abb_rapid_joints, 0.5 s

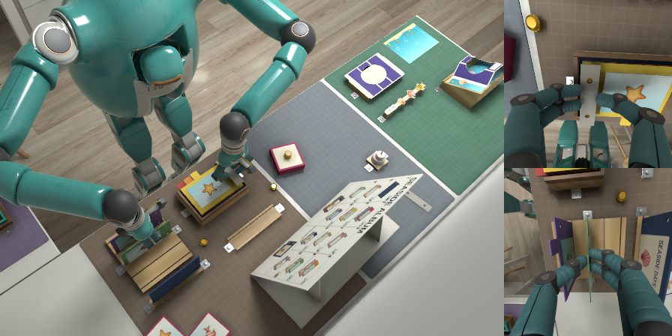R joints 67 73 -53 98 96 -87 39, 463 -297 922, -6 16 -99, 100 1 -6, 1, tips 0 -9 146, 12 9 147, -12 9 147. L joints 92 31 -82 92 -94 80 -11, 439 -2 867, -1 0 -100, 0 -100 0, 18, tips 0 19 130, 12 -16 131, -12 -16 131. Torso joints 473. Base. Camera 916 -425 2016, -34 36 -87, 65 76 6
T_ROB_R: MoveAbsJ [67.2,72.7,-53.4,97.7,95.5,-86.7,38.6], vmax, fine, tool0;
T_ROB_R: g_MoveTo 0.7;
T_ROB_R: Set_thumb [0.0,-8.6,145.8];
T_ROB_R: Set_index [11.5,9.2,146.7];
T_ROB_R: Set_middle [-11.5,9.2,146.8];
T_ROB_L: MoveAbsJ [92.2,31.5,-81.7,91.7,-94.2,79.7,-10.6], vmax, fine, tool0;
T_ROB_L: g_MoveTo 17.5;
T_ROB_L: Set_thumb [0.0,18.6,130.1];
T_ROB_L: Set_index [11.5,-16.0,131.0];
T_ROB_L: Set_middle [-11.5,-16.0,131.2];
Set_torso [473.3];
Set_base [0.0,0.0,0.0];

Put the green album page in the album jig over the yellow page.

T_ROB_R: MoveAbsJ [67.3,72.6,-53.4,97.7,95.5,-86.7,38.7], vmax, fine, tool0;
T_ROB_R: g_MoveTo 0.5;
T_ROB_R: Set_thumb [0.0,18.8,128.1];
T_ROB_R: Set_index [11.5,-12.1,136.0];
T_ROB_R: Set_middle [-11.5,-12.0,136.1];
T_ROB_L: MoveAbsJ [91.2,31.0,-82.4,91.2,-95.2,78.8,-10.7], vmax, fine, tool0;
T_ROB_L: g_MoveTo 3.0;
T_ROB_L: Set_thumb [0.0,10.8,125.3];
T_ROB_L: Set_index [11.5,-10.2,128.5];
T_ROB_L: Set_middle [-11.5,-10.2,128.5];
Set_base [0.3,-0.2,0.0];
